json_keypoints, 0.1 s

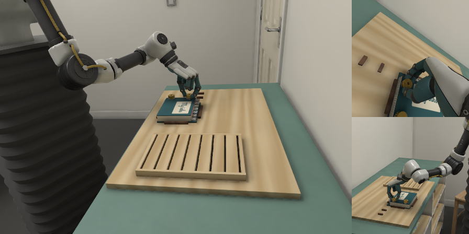R 382 -441 66, 1 1 -100, 33 -95 -1, 18, tips 16 29 124, 24 62 125, 6 61 124, -10 43 56, -22 42 51. Base. Camera -333 -1018 404, 67 61 -43, 64 -76 -9
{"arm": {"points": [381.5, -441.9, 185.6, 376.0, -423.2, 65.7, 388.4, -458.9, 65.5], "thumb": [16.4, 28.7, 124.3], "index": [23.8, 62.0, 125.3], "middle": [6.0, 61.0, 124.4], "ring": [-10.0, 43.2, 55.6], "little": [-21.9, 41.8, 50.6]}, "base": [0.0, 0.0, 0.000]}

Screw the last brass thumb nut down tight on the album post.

{"arm": {"points": [382.1, -440.8, 185.6, 383.2, -429.5, 65.6, 380.5, -452.6, 65.7], "thumb": [18.8, 43.1, 120.1], "index": [22.5, 54.7, 123.3], "middle": [5.8, 56.7, 122.5], "ring": [-10.2, 43.5, 55.4], "little": [-21.5, 41.8, 50.6]}, "base": [0.1, 0.0, 0.000]}
